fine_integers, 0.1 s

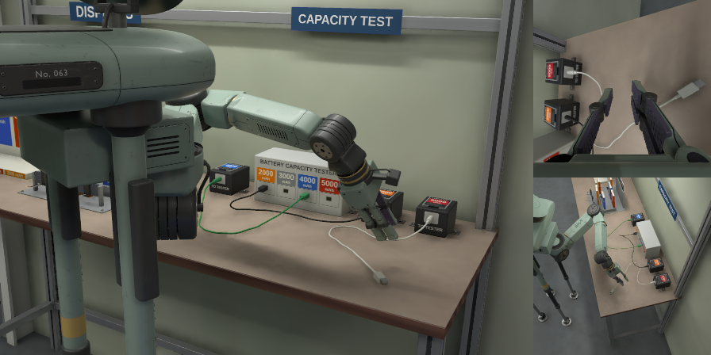R 684 -110 935, 58 -13 -81, -77 -40 -49, 30. Base. Camera -248 -858 1375, 60 75 -28, 78 -63 2
68391,-10971,93462,-23003,15673,-8440,2991,0,0,0

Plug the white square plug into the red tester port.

67123,-11273,93262,-22278,17488,-6912,2992,20,3,3
